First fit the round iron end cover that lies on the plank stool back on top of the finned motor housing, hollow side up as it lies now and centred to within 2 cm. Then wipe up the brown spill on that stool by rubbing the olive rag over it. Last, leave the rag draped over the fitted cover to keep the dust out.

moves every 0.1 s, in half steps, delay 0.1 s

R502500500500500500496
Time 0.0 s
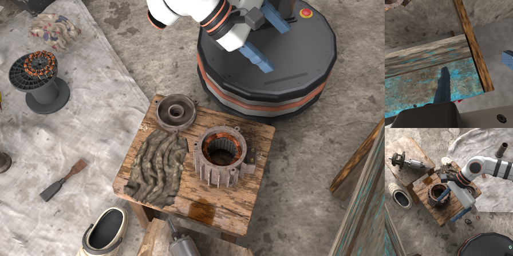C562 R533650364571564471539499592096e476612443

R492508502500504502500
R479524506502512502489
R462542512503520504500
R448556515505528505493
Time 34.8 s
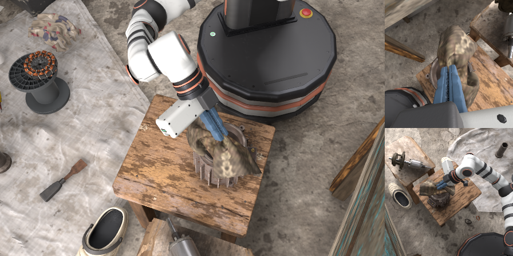C562 R510690346547576455432499427003e467676427

R503520504
hold
hold
hold
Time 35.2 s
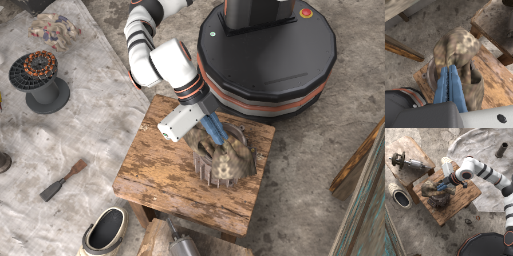C562 R510693346547576455432499427003e466676429

hold
R500500498
R502500498
hold
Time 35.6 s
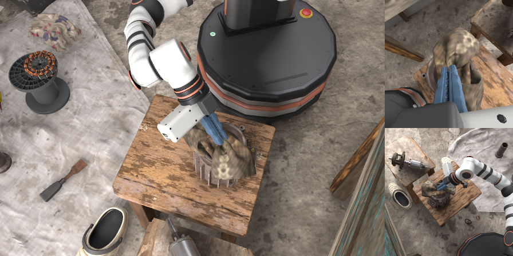C562 R510693346547576455432499427003e466676428

hold
hold
hold
R507500507
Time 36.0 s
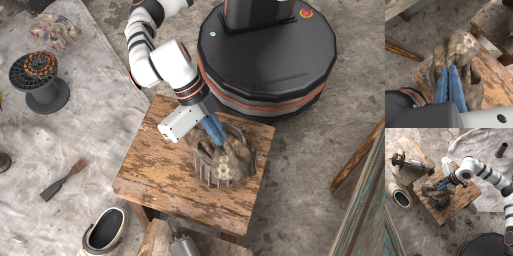C562 R510693346547576455432499427003e466676428

R513500514500500500533
R510498510
hold
hold
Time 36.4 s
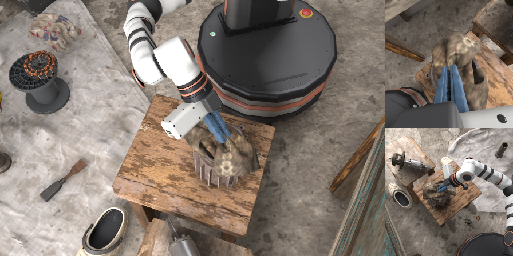C562 R512693347547576455432499427024e465674430

hold
hold
R500496502500500500505
R497476507
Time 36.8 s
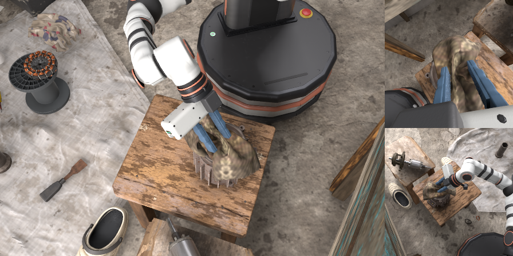C562 R512693348547576455432499427041e465674430

R497454513500500500513
R497430523
R498414531500500500529e489456508
R506414540e491452514
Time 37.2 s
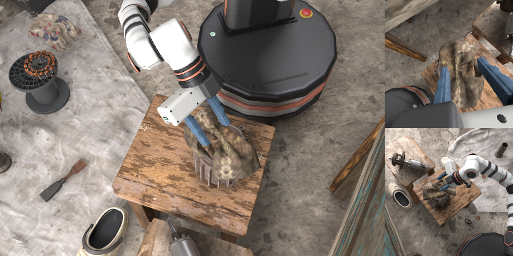C562 R511678352547576455431499427069e463665432

R515422544500500500527e490448518
R517438541e498472509
R513458532e501500496
R507480515e503510493
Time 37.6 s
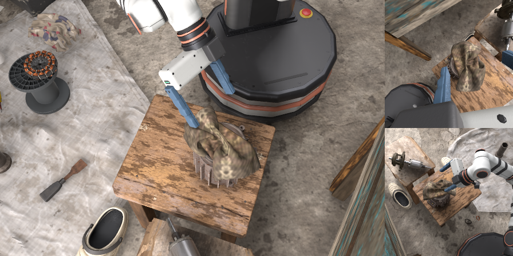C562 R513665361546576455431499428096e461659434

hold
hold
hold
hold
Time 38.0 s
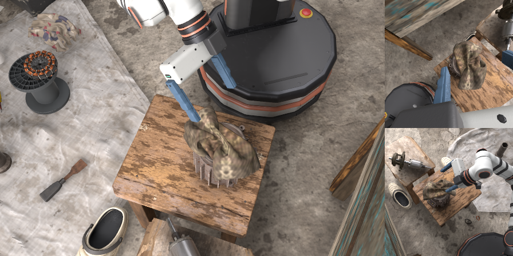C562 R514664361547576455431499427096e462659433

hold
hold
hold
hold
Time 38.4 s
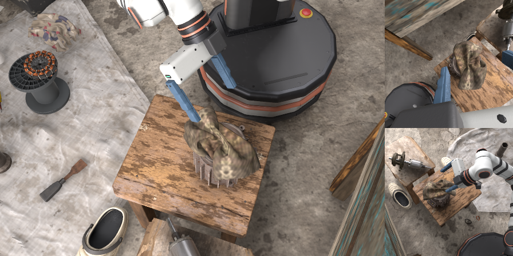C562 R514664361547576455431499427096e462659433

hold
hold
hold
hold
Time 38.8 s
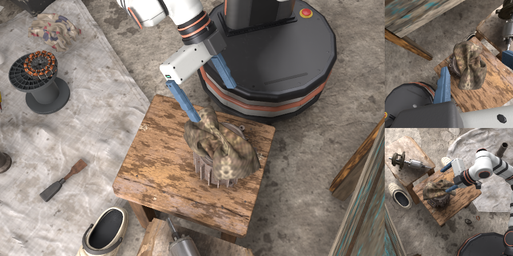C562 R514664361547576455431499427096e462660433

hold
hold
hold
hold
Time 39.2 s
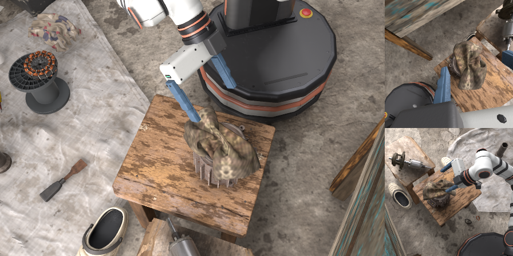C562 R514664361547576455431499427096e462660433

done
